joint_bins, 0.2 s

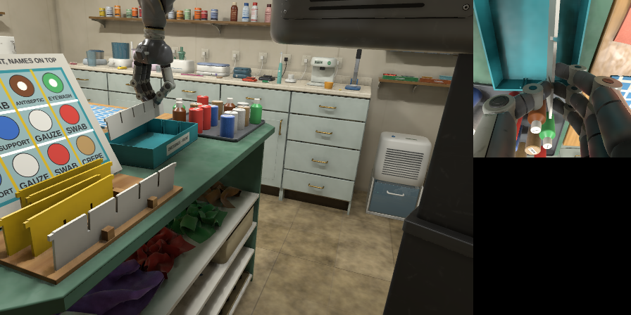R joints 19 69 27 62 -48 61 -36, 777 -70 934, 6 0 -100, 87 49 5, 0, tips 0 -12 174, 30 9 177, 0 9 177, -30 9 177. Torso joints 911. Base. Camera -130 513 1109, 64 -69 -33, -72 -69 5

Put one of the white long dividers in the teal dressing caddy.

127 130 127 127 128 126 129 0 128 128 128 128 128 128 128 128 128 128 128 128 128 128 128 128
